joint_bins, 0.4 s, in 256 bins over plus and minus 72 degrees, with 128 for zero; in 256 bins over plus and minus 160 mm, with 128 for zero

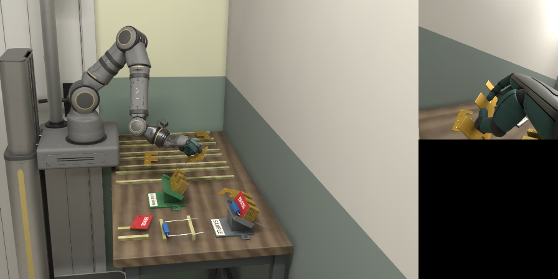R joints -5 36 -50 139 -19 -66 66, 432 -256 979, 72 1 -70, 47 -75 47, 10, tips 14 23 91, 15 54 92, 6 38 52. Torso joints 592. Base. Camera 157 -1789 1626, 19 92 -36, 98 -19 3

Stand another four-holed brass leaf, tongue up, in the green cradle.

143 120 130 130 124 139 157 0 128 128 128 128 128 128 128 128 128 128 128 128 128
